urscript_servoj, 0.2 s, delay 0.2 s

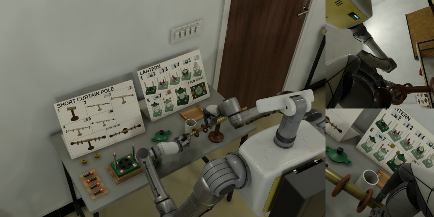R joints 54 37 -69 131 27 -99 86, 536 -40 134, 0 0 -100, 100 10 0, 4, tips 16 36 134, 17 64 135, 7 49 67, -11 46 60. L joints 8 16 8 107 116 -88 -127, 514 120 127, 51 -85 -15, 72 51 -46, 33, tips 14 -24 134, 27 -73 135, 7 -74 135, -12 -47 60. Torso joints 716. Base. Camera -489 763 1441, 65 -34 -68, -45 -89 1
servoj([0.9361, 0.6506, -1.2011, 2.2832, 0.4626, -1.7195, 1.5086]) # right
rq_move(245) # right
set_thumb([0.016, 0.036, 0.134]) # right
set_index([0.017, 0.064, 0.135]) # right
set_middle([0.007, 0.049, 0.067]) # right
set_ring([-0.011, 0.046, 0.060]) # right
servoj([0.1354, 0.2873, 0.1346, 1.8648, 2.0286, -1.5339, -2.2152]) # left
rq_move(173) # left
set_thumb([0.014, -0.024, 0.134]) # left
set_index([0.027, -0.073, 0.135]) # left
set_middle([0.007, -0.074, 0.135]) # left
set_ring([-0.012, -0.047, 0.060]) # left
set_torso([0.716])
set_base([0.000, 0.000, 0.0000])

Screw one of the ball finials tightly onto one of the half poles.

servoj([0.9362, 0.6528, -1.1997, 2.2827, 0.4642, -1.7193, 1.5069]) # right
rq_move(255) # right
set_thumb([0.021, 0.068, 0.119]) # right
set_index([0.024, 0.034, 0.120]) # right
set_middle([0.007, 0.049, 0.068]) # right
servoj([0.1337, 0.3121, 0.1130, 1.8621, 2.0541, -1.4564, -1.9283]) # left
rq_move(166) # left
set_thumb([0.014, -0.023, 0.134]) # left
set_index([0.026, -0.074, 0.135]) # left
set_middle([0.007, -0.076, 0.135]) # left
set_ring([-0.011, -0.046, 0.060]) # left
set_base([0.000, 0.000, 0.0003])
